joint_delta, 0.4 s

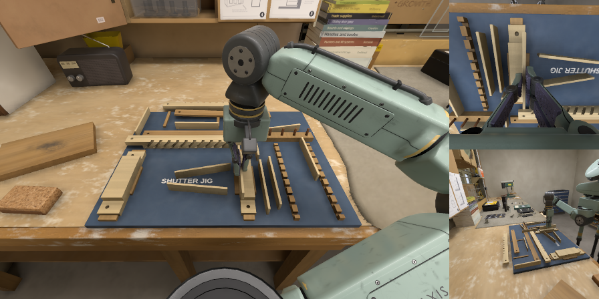R joints 76 106 -59 127 122 -103 59, 541 -38 89, 0 1 -100, -1 100 1, 5. Torso joints 597. Base. Head 0 44. Camera 238 0 431, 72 0 -69, 0 -100 0

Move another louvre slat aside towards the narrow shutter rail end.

R647505471463474501314495 B500500500 E500500
